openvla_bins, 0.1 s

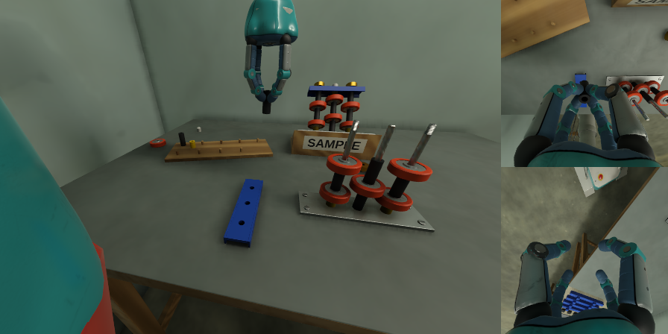R 398 42 -77, 0 87 49, 42 -45 79, 57, tips 0 -35 123, 35 0 123, 0 35 123, -35 0 123. L 31 -133 306, -1 86 50, 84 -27 47, 9, tips 0 12 122, 11 0 123, 0 -11 122, -11 0 123. Base. Head 44 30. Camera 216, 0 -87 -50

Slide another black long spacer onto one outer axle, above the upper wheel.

128 128 128 128 128 128 115 128 128 128 128 128 128 128 128 128 128 128 128 143 130 113 128 128 128 0 128 128 128 128 128 128 128 128 128 128 128 128 128 128 128 128 128
